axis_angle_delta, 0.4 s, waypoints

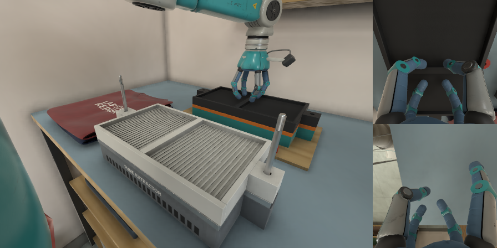R 398 -115 229, 0 0 -100, 80 -61 0, 20, tips 0 -20 123, 75 0 122, 0 14 124, -32 0 123. L 626 310 89, 0 -1 -100, -63 -78 1, 43, tips 0 28 123, 28 0 123, 0 -28 123, -28 0 123. Base. Head 47 27. Camera 140 67 248, 61 65 -45, 73 -68 0

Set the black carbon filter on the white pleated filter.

right position: 0.0 0.0 0.0; gripper: 2.1; thumb: 0.0 0.0 0.0; index: 0.0 0.0 0.0; middle: 0.0 0.0 0.0; ring: 0.0 0.0 0.0
left position: 0.0 -0.1 -1.1; rotation: 0.09 -0.64 0.76 0.1; gripper: 4.3; thumb: 0.0 -0.1 0.0; index: 0.1 0.0 0.0; middle: 0.0 0.0 0.0; ring: -0.1 0.0 0.0
base: 0.0 0.0 0.0
head: -0.2 0.0
